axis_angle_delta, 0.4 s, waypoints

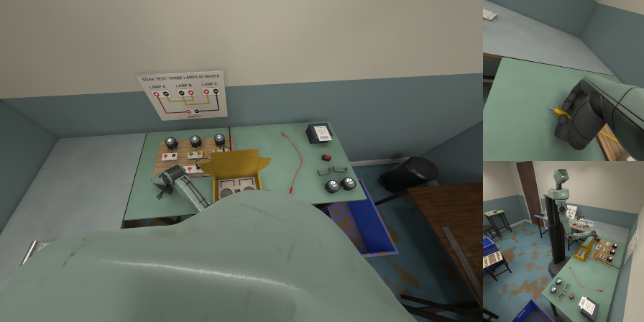R 260 518 -3, -17 4 -98, 22 97 0, 0, tips 22 40 128, 25 66 130, 8 52 86, -13 48 77. Base. Camera 93 20 850, 48 15 -86, 31 -95 0

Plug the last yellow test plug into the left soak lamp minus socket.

position: 0.0 0.0 1.8; rotation: -0.97 0.18 0.18 0.1; gripper: 0.0; thumb: 0.0 0.3 -0.1; index: 0.1 -0.5 -0.2; middle: 0.0 0.0 -0.1; ring: 0.0 0.0 -0.1
base: 0.0 0.0 0.0
